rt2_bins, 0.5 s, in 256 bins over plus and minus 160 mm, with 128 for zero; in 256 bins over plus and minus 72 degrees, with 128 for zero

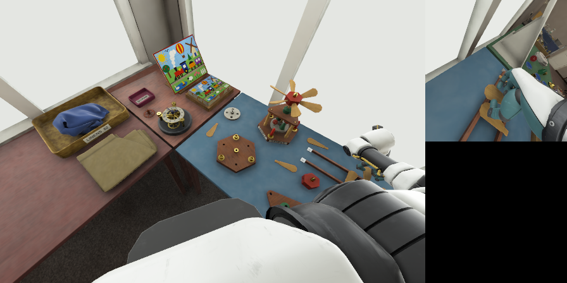R 100 -763 52, -1 2 -100, -76 -64 0, 18, tips 17 24 107, 17 68 108, 6 45 62, -10 43 56, -22 42 51. Base. Camera 56 -30 732, 52 -18 -83, -32 -95 0

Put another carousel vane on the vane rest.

0 103 133 120 126 127 101 248 128 128 128 128 128 128 128 128 128 128 128 128 128 128 128 128 128 128
